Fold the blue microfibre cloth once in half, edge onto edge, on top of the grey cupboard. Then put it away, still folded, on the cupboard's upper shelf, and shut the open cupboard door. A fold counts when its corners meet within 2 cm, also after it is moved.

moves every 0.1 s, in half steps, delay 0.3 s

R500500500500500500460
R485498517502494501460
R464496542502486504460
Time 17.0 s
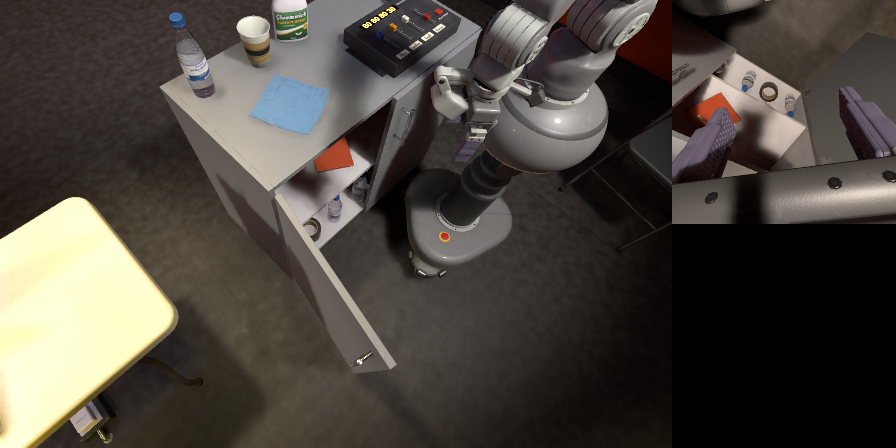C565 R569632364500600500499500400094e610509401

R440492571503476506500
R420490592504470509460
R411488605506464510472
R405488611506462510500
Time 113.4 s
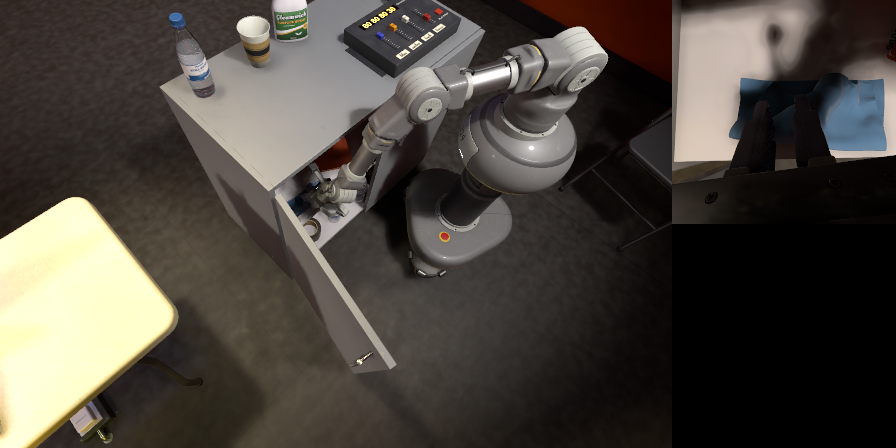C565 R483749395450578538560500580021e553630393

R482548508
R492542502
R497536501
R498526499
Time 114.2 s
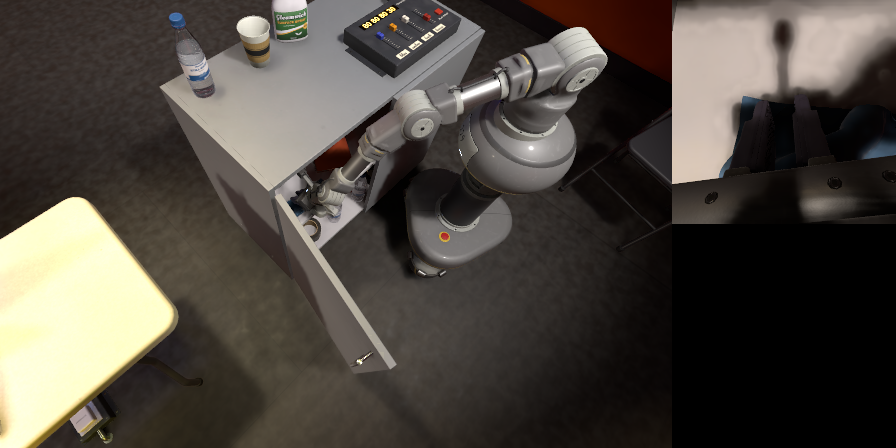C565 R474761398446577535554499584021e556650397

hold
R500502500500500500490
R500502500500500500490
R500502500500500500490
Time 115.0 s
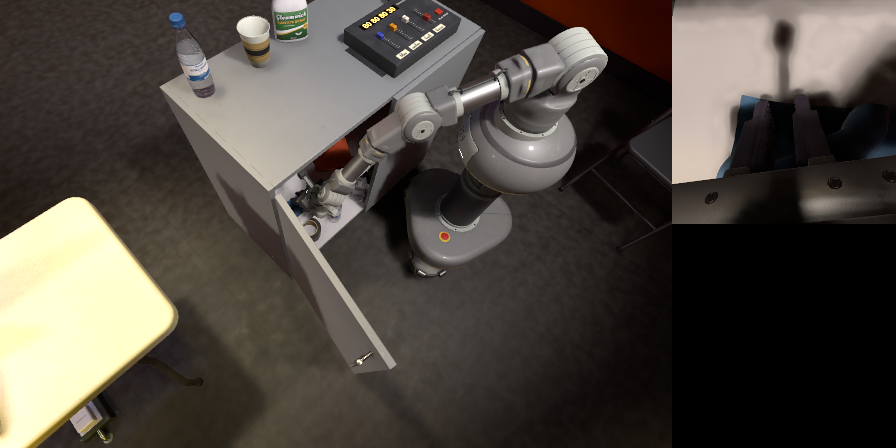C565 R474762398446576535554499584021e557652397

hold
hold
hold
hold
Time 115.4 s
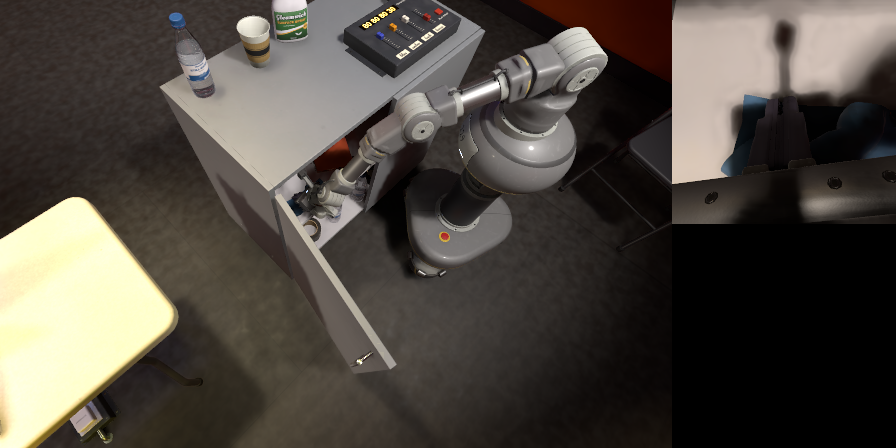C565 R474762398446576535554500584003e557652397

hold
hold
hold
hold
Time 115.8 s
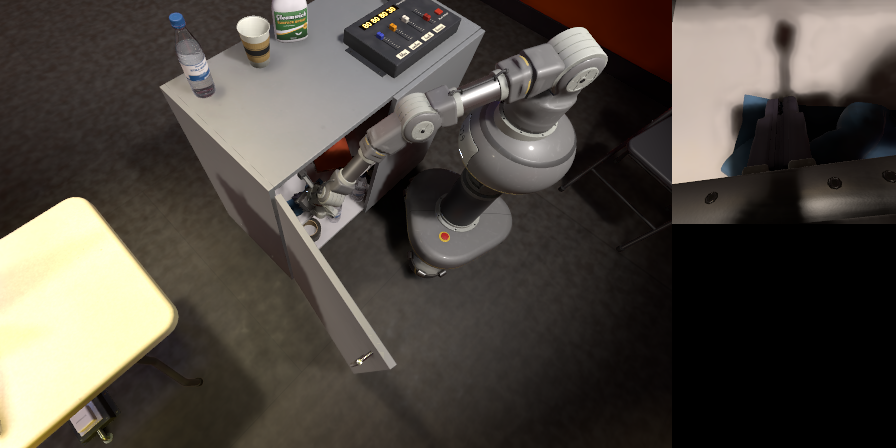C565 R474762398446576535554500584003e557652397

hold
hold
hold
hold
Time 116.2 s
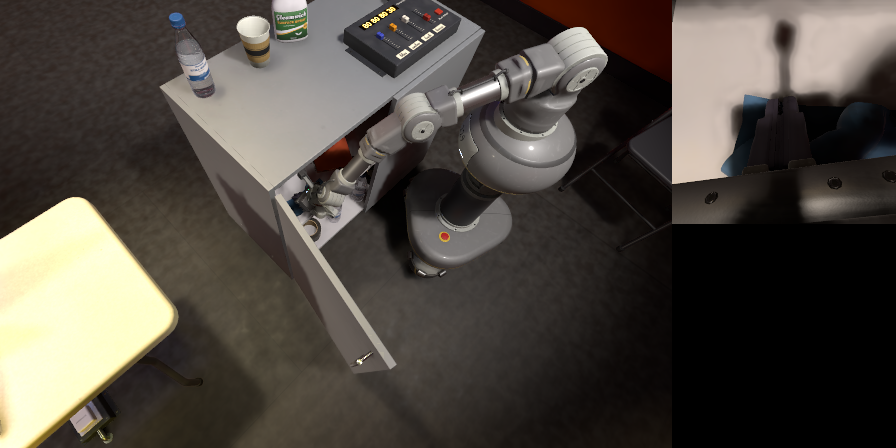C565 R474762398446576535554500584003e557652397

hold
hold
hold
hold
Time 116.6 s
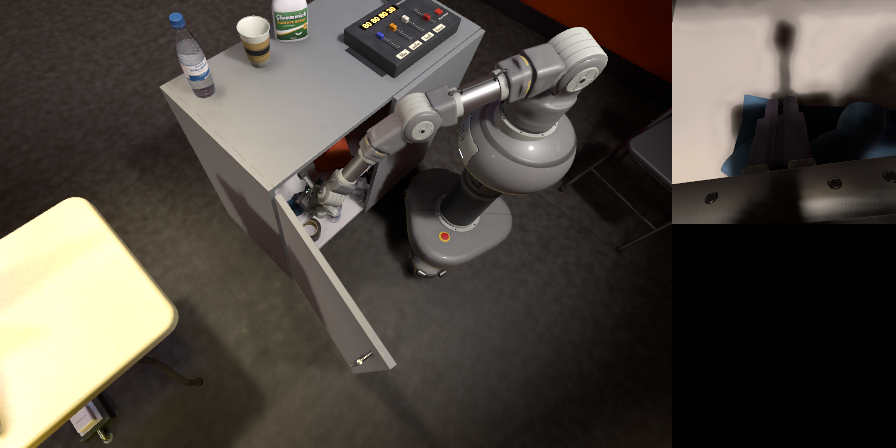C565 R474762398446576535554500584003e557652397

hold
hold
hold
hold
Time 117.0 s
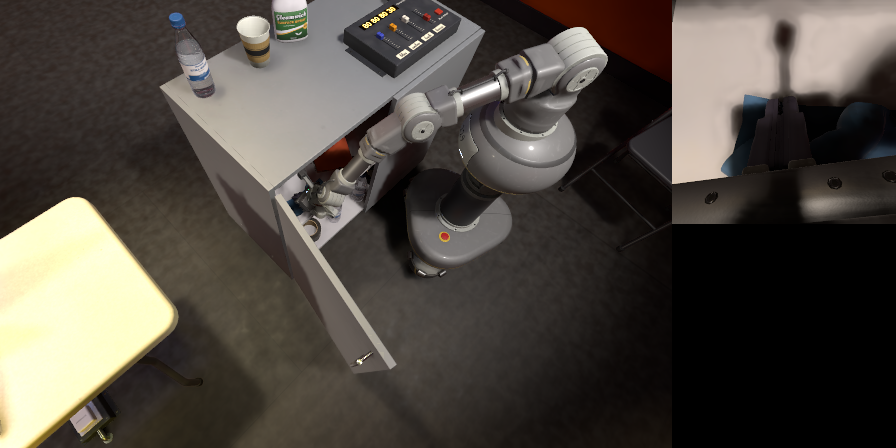C565 R474762398446576535554500584003e557652397

hold
hold
hold
hold
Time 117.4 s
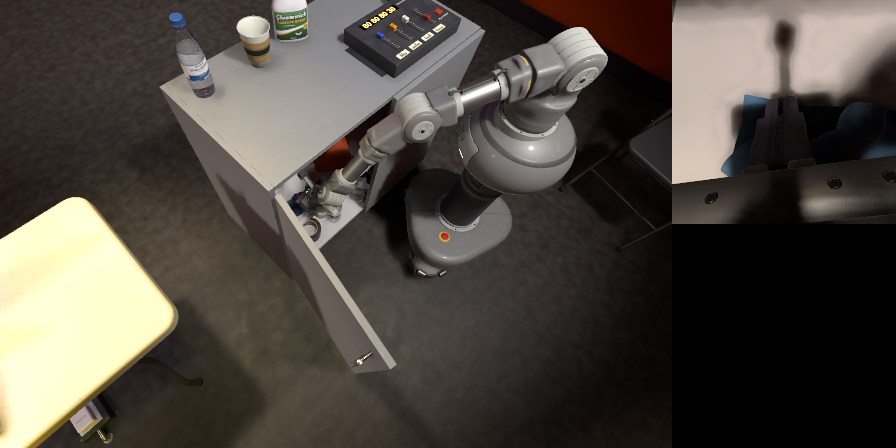C565 R474762398446576535554500584003e557652397

hold
hold
hold
hold
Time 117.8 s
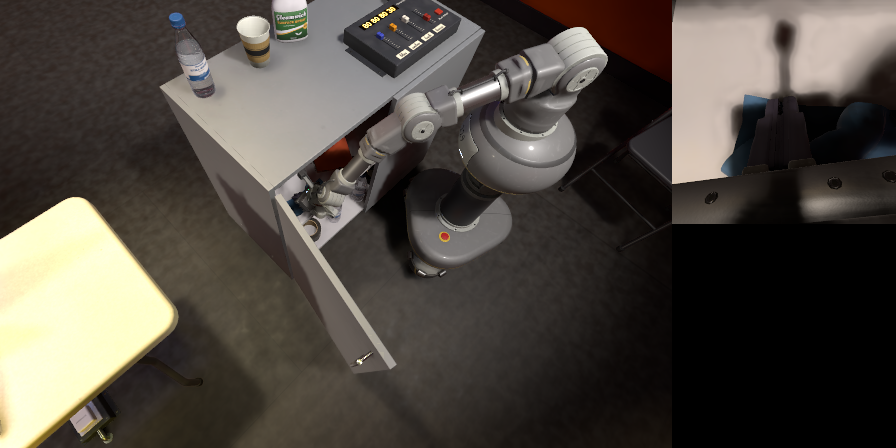C565 R474762398446576535554500584003e557652397

hold
hold
hold
hold
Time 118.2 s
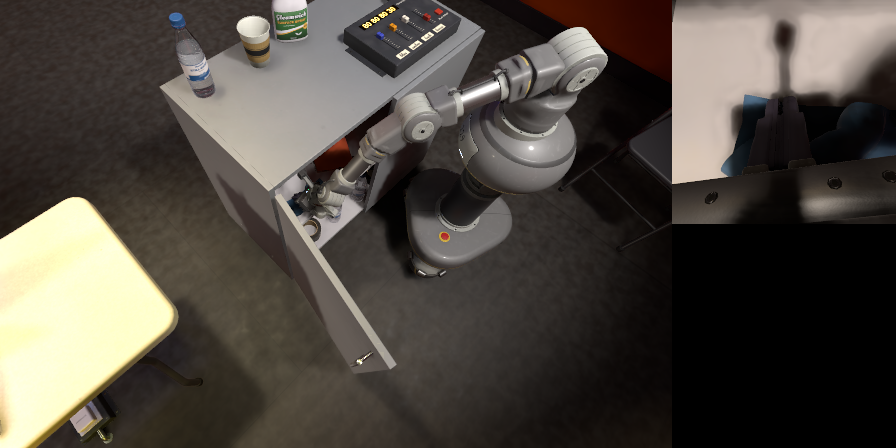C565 R474762398446576535554500584003e557652397

hold
hold
hold
hold
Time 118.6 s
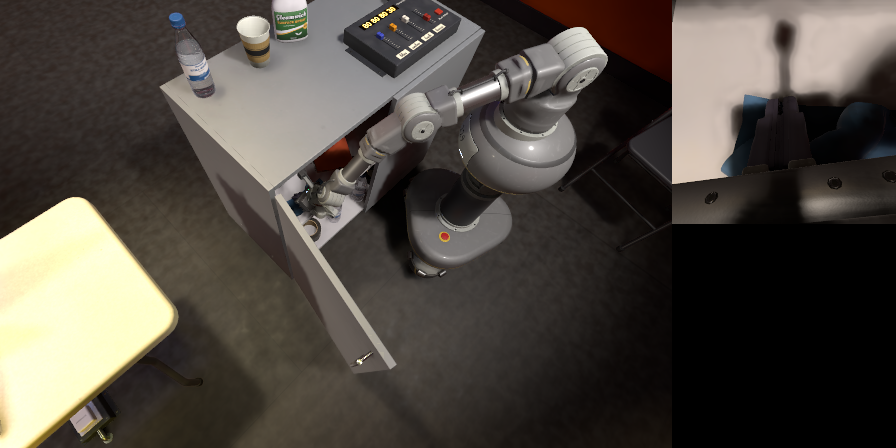C565 R474762398446576535554500584003e557652397

hold
hold
hold
hold
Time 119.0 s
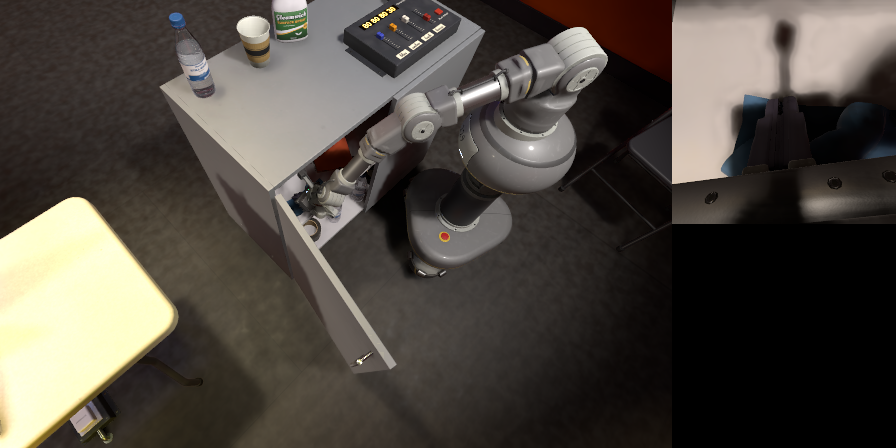C565 R474762398446576535554500584003e557652397

hold
hold
hold
hold
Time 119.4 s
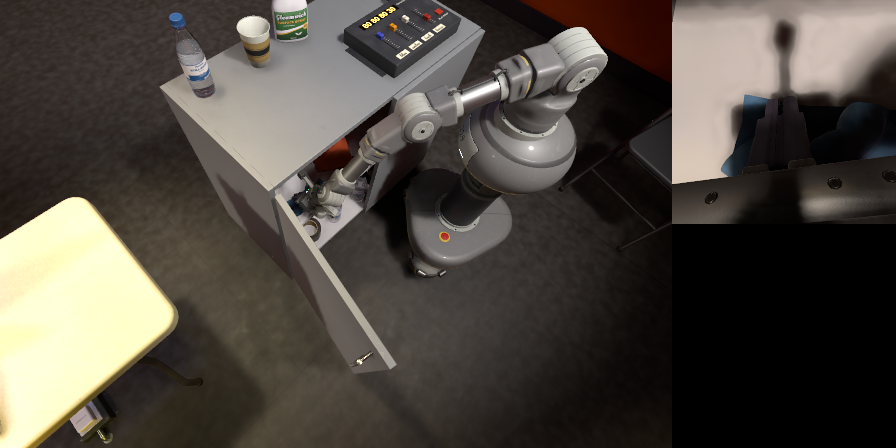C565 R474762398446576535554500584003e557652397

hold
R500496500498498499500
R498490499498496499500
R495484497498492499500
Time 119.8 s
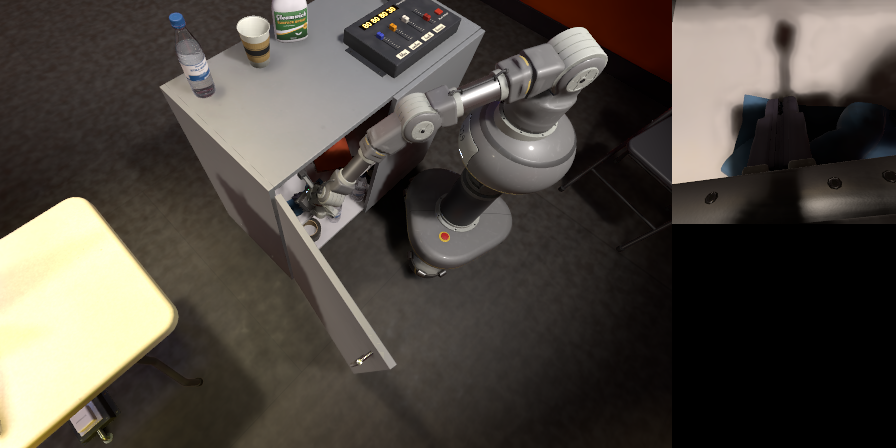C565 R474762398446576535554500584003e557652397

R490480494500486500500
R484486491500478500500
R479490488501472503500
R479496488501470503500
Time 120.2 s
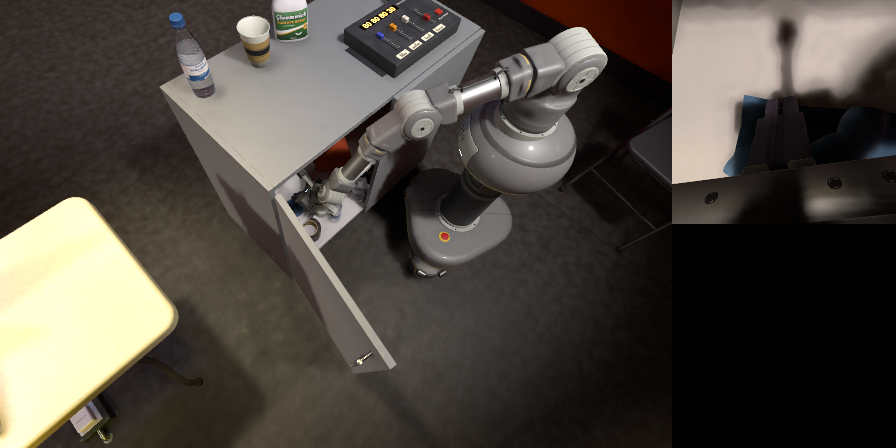C565 R474760398445577533552500586003e556650397

R481498489501474503500
R488500493500482500500
R493500496500490500500
hold
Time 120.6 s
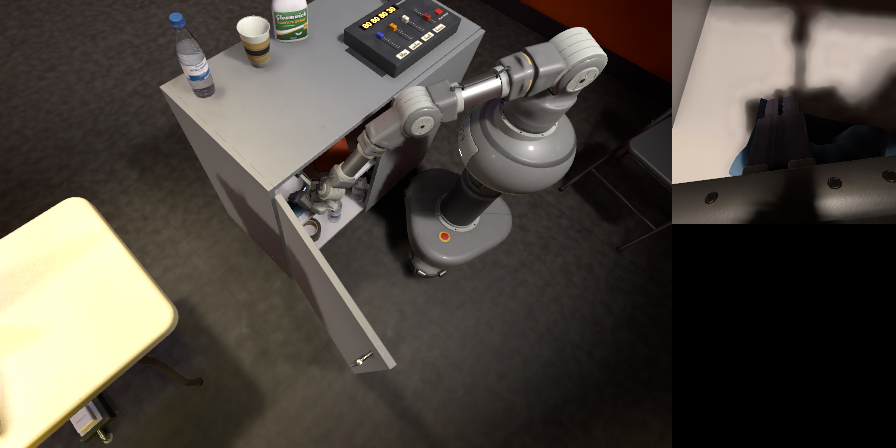C565 R471759396440576525538500592003e555647397

hold
hold
R495500497499496502500
R491500492501490503500
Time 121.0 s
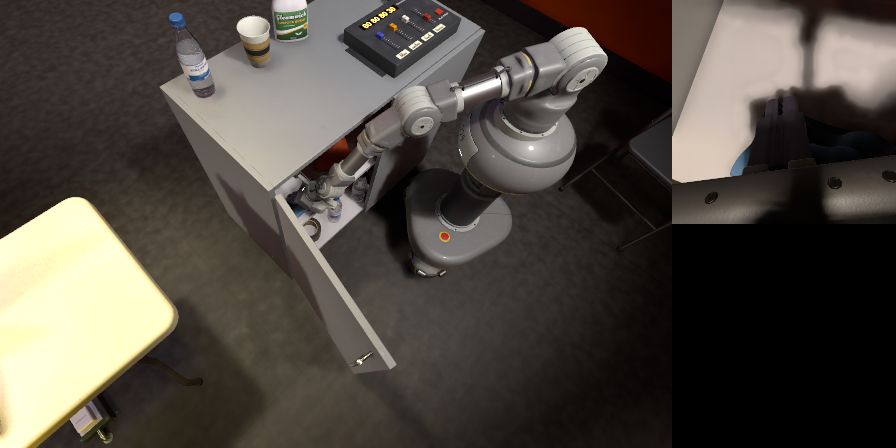C565 R469759395438576521533500594003e555647398

R485502489501486503500
R484502488501484503500
R484502488501486503500
R484500491501486503500
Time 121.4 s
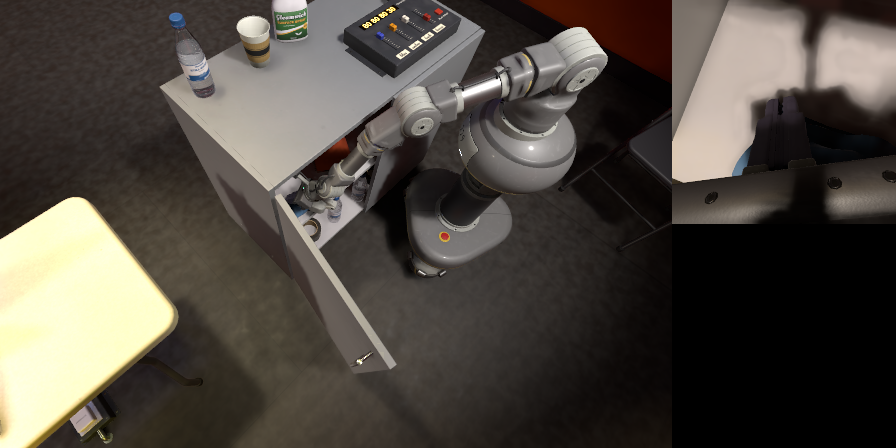C565 R468759395437575520530500595003e555648398

R491500492
R495500497
hold
hold
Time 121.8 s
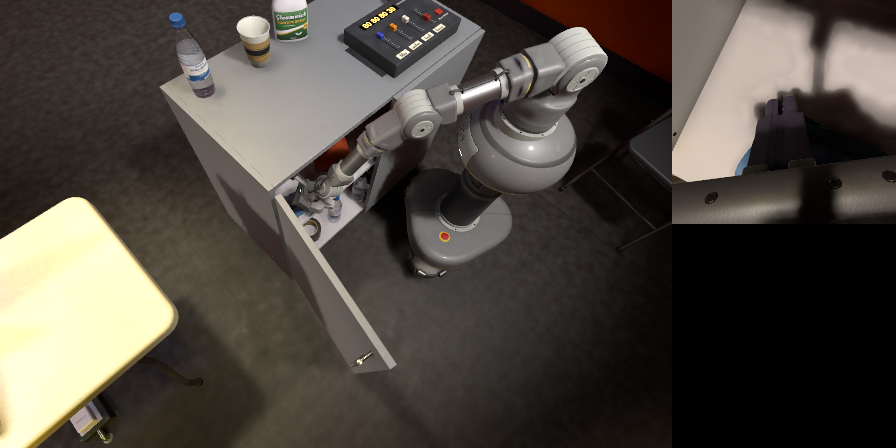C565 R466759393435574515522500598003e556650398

hold
R497504501
R495506501500500500520
hold
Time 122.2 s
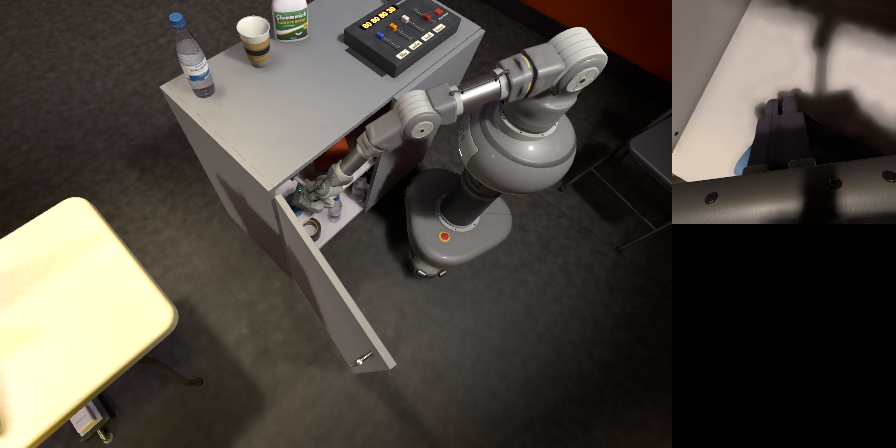C565 R465759393434574514521500598003e556651398

R496502502
hold
hold
R500500500
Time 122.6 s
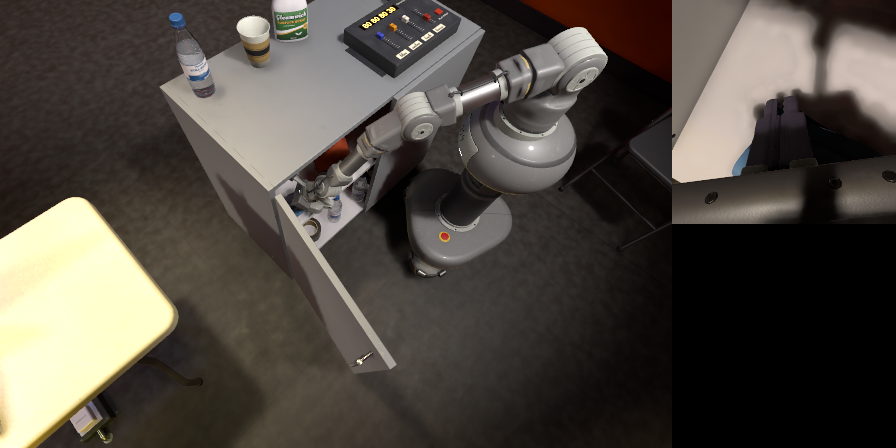C565 R465760393435574514521500598015e557652398

R501496498
R506484497500504500500
R515466495500508500500e485450494
R523450493500514500500
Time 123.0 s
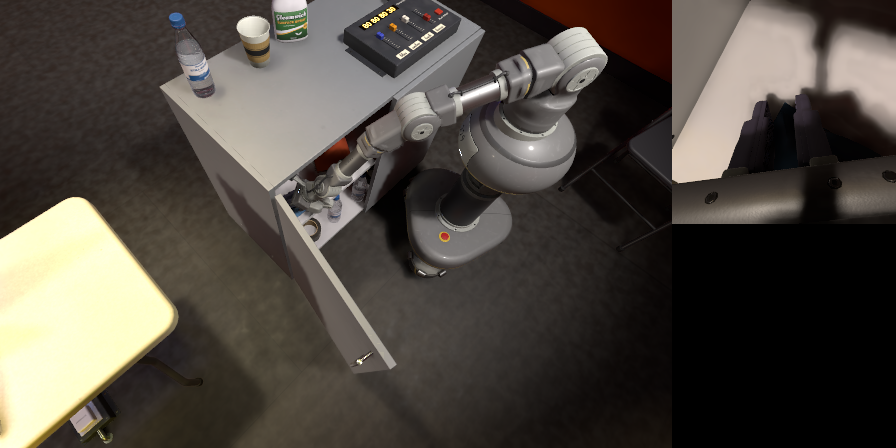C565 R465760393434574514521500598023e557653398

R533442491498520499500
R553448492498528496500
R575458495497536494500
R593470496498542492500
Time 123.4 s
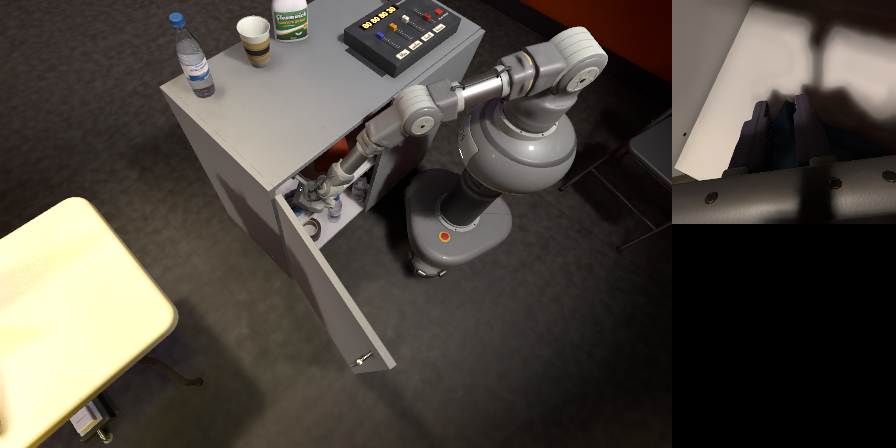C565 R467755392435574517526500597023e555646397

R597476497498544492500
R590480497498542492500
R576482496498536492500
R552488498499524495500
